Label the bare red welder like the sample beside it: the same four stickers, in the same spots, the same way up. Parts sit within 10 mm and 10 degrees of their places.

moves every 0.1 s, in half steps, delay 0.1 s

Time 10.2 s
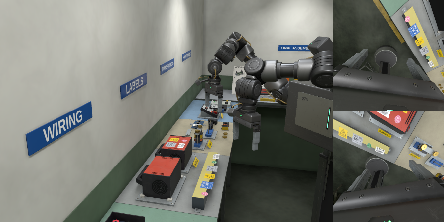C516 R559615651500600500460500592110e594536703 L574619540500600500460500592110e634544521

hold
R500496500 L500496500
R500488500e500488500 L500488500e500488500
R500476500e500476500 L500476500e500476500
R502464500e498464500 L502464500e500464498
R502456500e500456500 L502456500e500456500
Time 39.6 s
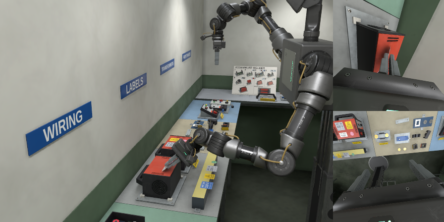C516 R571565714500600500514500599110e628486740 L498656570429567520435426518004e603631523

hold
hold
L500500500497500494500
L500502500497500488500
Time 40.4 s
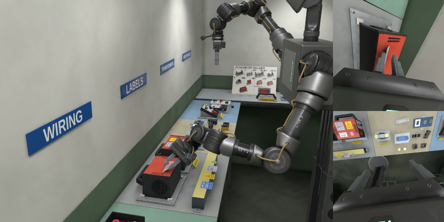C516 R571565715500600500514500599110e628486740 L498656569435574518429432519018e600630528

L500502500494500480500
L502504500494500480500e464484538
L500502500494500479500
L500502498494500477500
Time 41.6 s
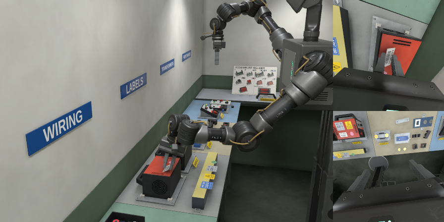C516 R571565715500600500514500599110e628486740 L499658569480598506406479526018e576614554

L506510495493498475500e461452492
L508512495
L506512497
L502508498500500500500
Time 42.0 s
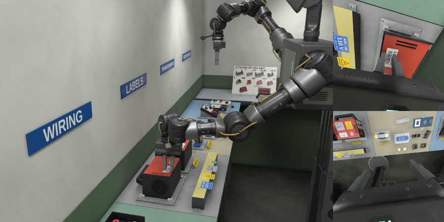C516 R571565715500600500514500599110e628486740 L500660569498600501404498526018e568605554

hold
hold
hold
L503506510
L506506520
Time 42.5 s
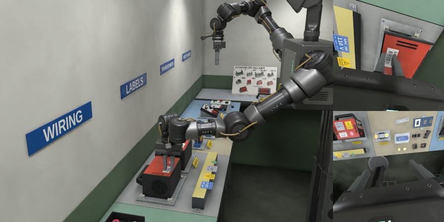C516 R571565715500600500514500599110e628486740 L500660569498600501404498526018e568605554

L509506531
L512506535
L509506527
hold
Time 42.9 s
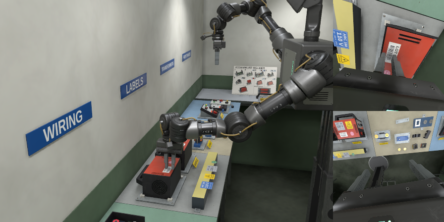C516 R571565714500600500514500599110e628486740 L501660573498600500403498526018e569606557

hold
hold
hold
L500498502503500512500
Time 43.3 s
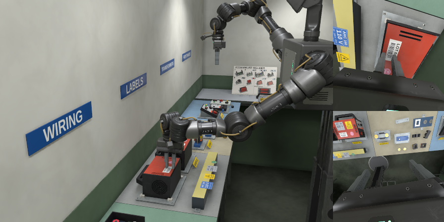C516 R571565714500600500514500599110e628486740 L501660575498600500404498526018e570607557

L500490502506500523500
L504482502509500533500
L508476497510500537500e568566513
L512476495510500539500e575568509
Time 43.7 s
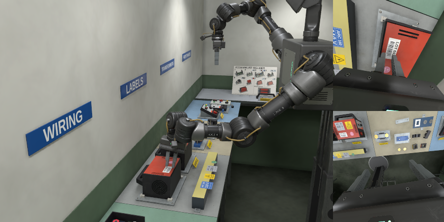C516 R571565715500600500514500599110e628486740 L502658575483598505405482526018e575613559

L512478495510500539500
L514480495510500539500
L516480494510500539500
L521482490512500539500
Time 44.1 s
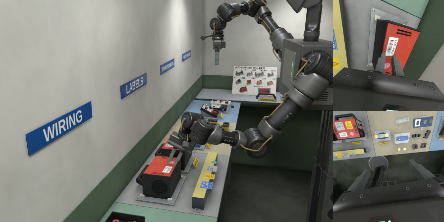C516 R571565715500600500514500599110e628486740 L504654574458590511413457524018e589625559

L529482491512500539500
L537484492512500539500
L548488499510502539500
L559494508510502537500
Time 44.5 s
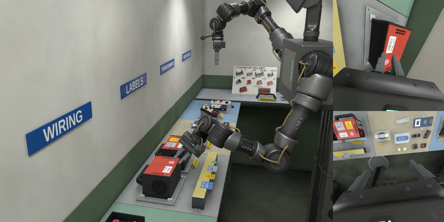C516 R571565715500600500514500599110e628486740 L510650572437576516427435520018e604634541

L570498519511502533500e606508393
L577502528511502531500e613514448
L586506536509500529500e618522494
L595512541507498525500
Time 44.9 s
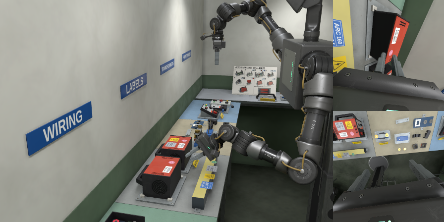C516 R571565714500600500514500599110e628486740 L523650577423559523443419516018e624637520

L599516544504498522500
L599518548504498520500
L598522551504498518500
L594530553504498518500
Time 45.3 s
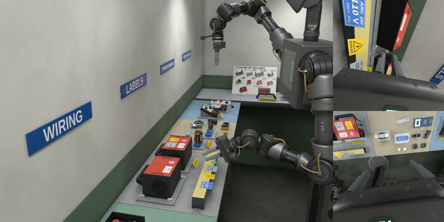C516 R571565715500600500514500599110e628486740 L542653585415547524455412512018e647641527

L590542555504500516500
L578558553503500514500
L557576547503500512500
L534582537503500510500
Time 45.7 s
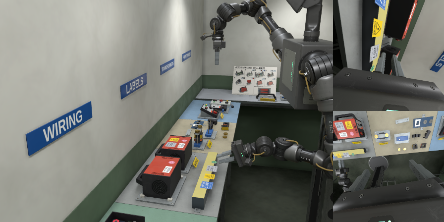C516 R571565715500600500514500599110e628486740 L559661596411537525464407510018e666640535

L510574523
L497550510
L494524503
hold
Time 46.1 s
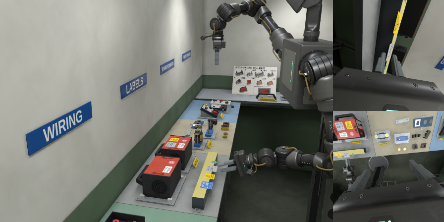C516 R571565715500600500514500599110e628486740 L561674600409534525467406509018e668640539

hold
L482502504e480506502
L467506507e467510509
L463506510e465510512
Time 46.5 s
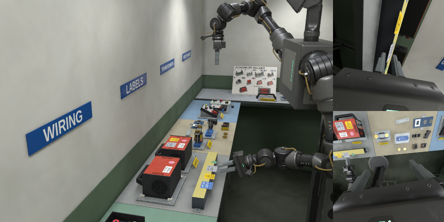C516 R572565715500600500514500599110e628486740 L559675600409534525467406509018e667640539

L475504507e479504510
L486500503e488502505
Le496500502
hold
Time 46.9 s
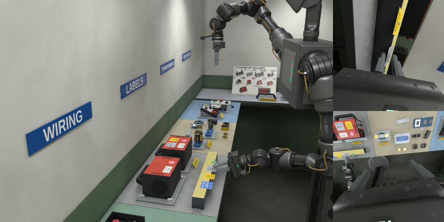C516 R571565715500600500514500599110e628486740 L554675601409534525467406509018e662641541

L502500500500500500482
hold
hold
hold
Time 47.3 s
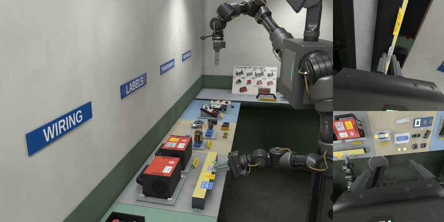C516 R571565715500600500514500599110e628486740 L555675601409534525467406509005e662641541

hold
hold
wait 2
L500490500
L500480498
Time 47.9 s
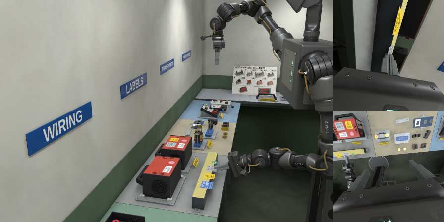C516 R571565715500600500514500599110e628486740 L555675601409534525467406509000e662641541

L498462496500500498500
L489440493500500496500
L468416483499500494500
L453428471495500486500e451508493
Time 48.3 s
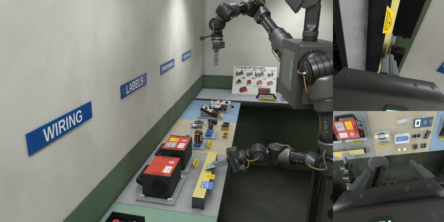C516 R571565715500600500514500599110e628486740 L553668601411538525463408510000e662641541

L426436461494500484500
L411450457494500484500
L405460455496500484500
L407466453496500484500
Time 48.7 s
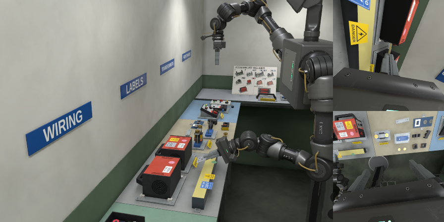C516 R571565715500600500514500599110e628486740 L539657594415548523454412513000e650643539

L407470451496500484500
L406474449496500484500
L405478451496500484500
L403482451494500482500
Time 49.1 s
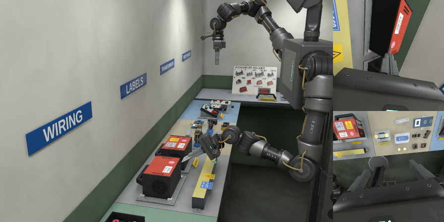C516 R572565714500600500514500599110e628486740 L521651584421557522445418515000e630641533

L401486458494500480500
L402490462494502479500e396472549
L402496468494502477500
L407504473493502473500
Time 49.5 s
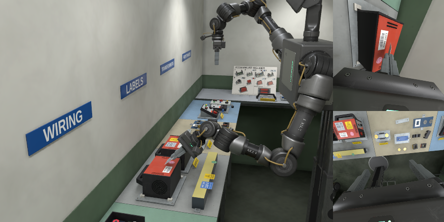C516 R571565715500600500514500599110e628486740 L501649576429567519435426518000e611637538

L428510485493500475500
L453512495494500479500
L480508500
hold
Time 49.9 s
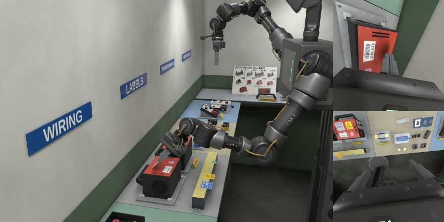C516 R571565715500600500514500599110e628486740 L488651573440578517424438521000e593628546

L502500500500500500500
hold
L500500500
L496508500497500492500
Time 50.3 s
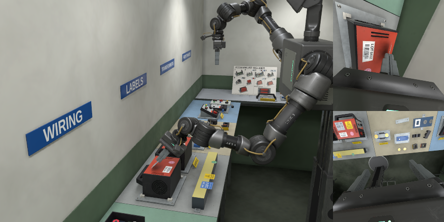C516 R571565714500600500514500599110e628486740 L488651573441579516424438521000e591627546

L494520501494500477500
L494528501490500465500
L496530502490500461500
L498528500488500459500
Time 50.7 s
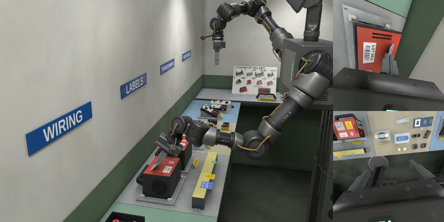C516 R571565715500600500514500599110e628486740 L487655573454588513416452524000e586623550

L500522502488500459500
L502516500490500463500
L502514500491500467500
L502510500493500475500
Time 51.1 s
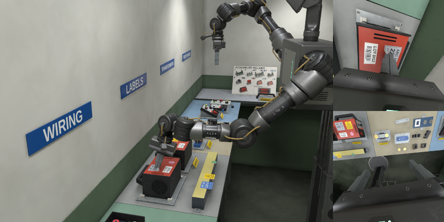C516 R571565715500600500514500599110e628486740 L487659574478597506406477526000e574612554

hold
hold
L500508498500500498500
hold
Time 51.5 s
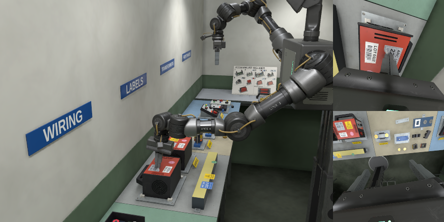C516 R571565715500600500514500599110e628486740 L487659574486599504405486527000e569606555

hold
L500500500
hold
hold
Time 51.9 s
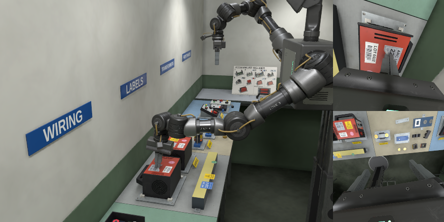C516 R571565715500600500514500599110e628486740 L487659574487599504405487527000e568605555

hold
L500500500500500500518
hold
hold
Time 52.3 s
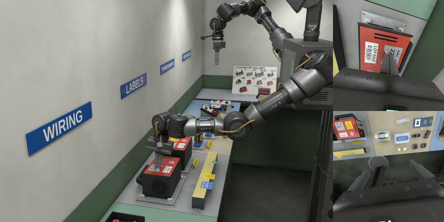C516 R571565715500600500514500599110e628486740 L487659574487599504405487527001e568605555

hold
hold
L508502497500500496500
L516506494497500488500
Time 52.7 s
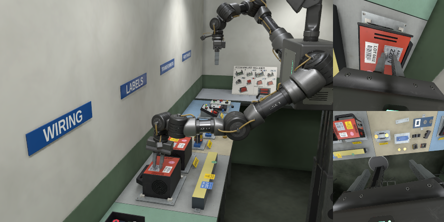C516 R571565715500600500514500599110e628486740 L487659574487599504405487527018e568605555

L520508494494500484500
L521508494494500482500
L521506494497500488500
L523506494
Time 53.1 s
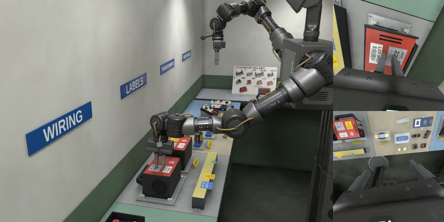C516 R571565715500600500514500599110e628486740 L490660573497600501404497527017e566603556

L520506494
hold
hold
hold
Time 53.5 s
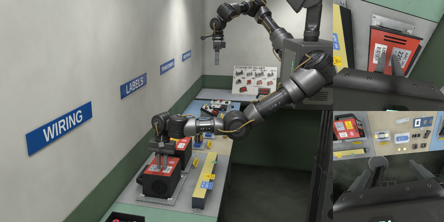C516 R571565715500600500514500599110e628486740 L493660572497600501404497527017e568605556

L504498500503500510500
L504490500506500523500
L506482497510500535500
L508474495510500539500
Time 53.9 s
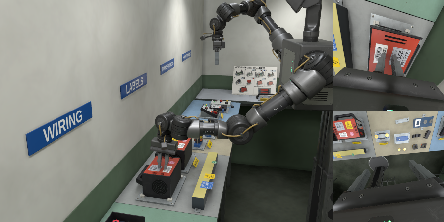C516 R571565715500600500514500599110e628486740 L493659572488599503404488527018e572609557

L512474497512500541500
L514476497512500541500
L518478496512500541500
L521478494510500543500
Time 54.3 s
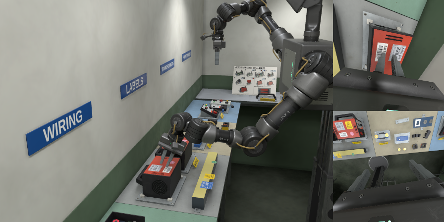C516 R571565715500600500514500599110e628486740 L495654571463592511411461525018e585622556

L527480491510500543500e585554465
L535482488510500543500e590552451
L547486491512500541500e604550439
L564492496512500541500
